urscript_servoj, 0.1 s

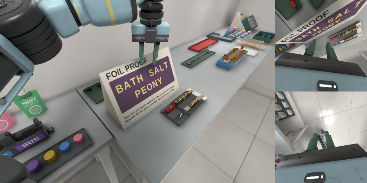R joints 117 82 -59 127 107 -111 78, 361 -383 984, 0 2 -100, -49 -87 -2, 26. L joints 141 18 -92 60 104 -102 63, 622 145 1032, 0 1 -100, 35 -94 -1, 34. Torso joints 332. Base. Head 21 40. Camera 217 30 1241, 71 27 -65, 36 -93 0
servoj([2.0453, 1.4276, -1.0227, 2.2174, 1.8641, -1.9299, 1.3606]) # right
rq_move(194) # right
servoj([2.4642, 0.3181, -1.6115, 1.0534, 1.8131, -1.7884, 1.1069]) # left
rq_move(176) # left
set_torso([0.332])
set_base([0.000, 0.000, 0.0000])
set_head([0.3667, 0.7048])

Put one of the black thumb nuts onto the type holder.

servoj([2.0427, 1.4284, -1.0246, 2.2183, 1.8618, -1.9279, 1.3599]) # right
servoj([2.5064, 0.4209, -1.6416, 1.0713, 1.8326, -1.8152, 1.2749]) # left
set_torso([0.333])
